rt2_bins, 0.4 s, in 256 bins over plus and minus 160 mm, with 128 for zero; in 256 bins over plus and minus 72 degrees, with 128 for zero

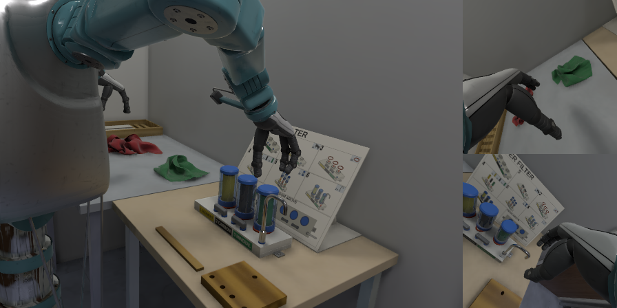R 300 -463 245, 0 0 -100, 93 -36 0, 60, tips 15 9 125, 21 84 126, 4 84 125. L 459 237 246, 0 0 -100, -100 0 0, 96, tips 15 12 123, 21 -106 124, 4 -106 125. Base. Camera -364 -775 480, 81 51 -28, 55 -83 7

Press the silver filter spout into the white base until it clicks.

1 128 128 128 128 128 128 97 128 128 128 128 128 128 128 128 128 128 128 128 128 128 128 0 128 128 128 128 128 128 128 128 128 128 128 128
